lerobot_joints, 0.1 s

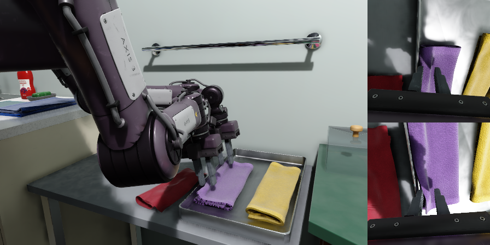R joints 15 0 -45 81 -10 -95 23, 439 7 769, 10 -18 -98, 49 -85 21, 22. L joints 25 -4 -4 63 -40 -78 -105, 573 85 768, 10 -18 -98, 49 -85 21, 22. Torso joints 770. Base. Camera 33 -534 1104, 51 82 -25, 84 -54 -4
{"right_j1.pos": 15.2, "right_j2.pos": 0.3, "right_j3.pos": -44.8, "right_j4.pos": 81.4, "right_j5.pos": -9.8, "right_j6.pos": -94.7, "right_j7.pos": 23.4, "right_grip.pos": 20, "left_j1.pos": 24.7, "left_j2.pos": -4.1, "left_j3.pos": -3.9, "left_j4.pos": 62.8, "left_j5.pos": -39.9, "left_j6.pos": -78.0, "left_j7.pos": -105.3, "left_grip.pos": 20, "t1.pos": 769.6, "forward.pos": 0.0, "left.pos": 0.0, "turn_left.pos": 0.0}

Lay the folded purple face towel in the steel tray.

{"right_j1.pos": 14.2, "right_j2.pos": -0.3, "right_j3.pos": -42.9, "right_j4.pos": 83.1, "right_j5.pos": -10.3, "right_j6.pos": -95.7, "right_j7.pos": 22.3, "right_grip.pos": 27, "left_j1.pos": 25.0, "left_j2.pos": -4.5, "left_j3.pos": -3.6, "left_j4.pos": 63.9, "left_j5.pos": -40.5, "left_j6.pos": -80.7, "left_j7.pos": -104.7, "left_grip.pos": 25, "t1.pos": 769.7, "forward.pos": 0.1, "left.pos": -0.1, "turn_left.pos": 0.0}
